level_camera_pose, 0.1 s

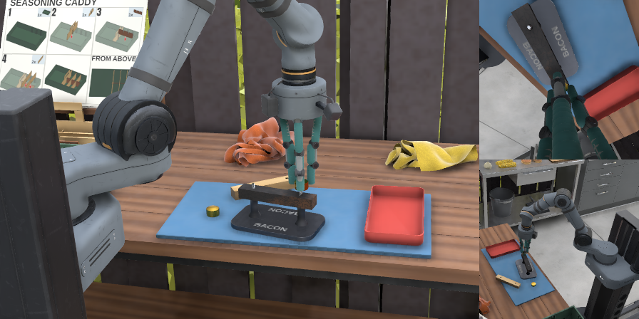R 92 557 1259, 0 100 0, 16 0 99, 26. Camera 674, -2 37 93, 100 5 0
R523639565500600500516500599026

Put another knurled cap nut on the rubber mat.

R529636562500600499519501598022
